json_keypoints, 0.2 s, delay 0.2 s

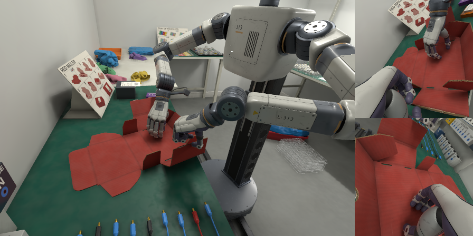R 485 -38 18, 1 1 -100, 64 76 1, 39, tips 16 20 124, 21 74 126, 4 74 125, -12 75 122, -28 77 109. L 501 172 113, 4 -6 -100, -60 80 -7, 6, tips 15 -17 107, 20 -31 83, 6 -44 75, -10 -40 67, -21 -39 60. Base. Camera 773 556 496, -45 -73 -52, -87 49 6
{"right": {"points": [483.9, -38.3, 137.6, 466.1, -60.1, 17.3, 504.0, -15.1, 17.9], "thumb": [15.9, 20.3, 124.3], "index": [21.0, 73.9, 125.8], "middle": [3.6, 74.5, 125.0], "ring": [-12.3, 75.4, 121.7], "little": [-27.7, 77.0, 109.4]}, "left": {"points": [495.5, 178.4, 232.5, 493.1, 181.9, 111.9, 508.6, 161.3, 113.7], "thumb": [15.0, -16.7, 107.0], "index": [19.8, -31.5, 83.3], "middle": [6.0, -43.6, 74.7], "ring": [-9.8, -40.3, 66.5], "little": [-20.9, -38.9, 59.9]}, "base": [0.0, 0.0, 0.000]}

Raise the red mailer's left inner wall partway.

{"right": {"points": [483.2, -39.2, 121.2, 469.2, -56.1, 1.2, 497.9, -22.4, 1.2], "thumb": [19.0, 27.3, 124.3], "index": [21.0, 73.6, 125.0], "ring": [-12.3, 75.2, 121.7]}, "left": {"points": [499.8, 127.2, 238.1, 497.2, 130.5, 117.5, 512.6, 109.9, 119.4], "thumb": [16.0, -17.0, 106.9], "index": [19.5, -31.6, 83.6], "middle": [6.0, -43.6, 74.8], "ring": [-9.9, -40.3, 66.4], "little": [-20.6, -39.0, 60.1]}, "base": [0.1, 0.1, 0.000]}
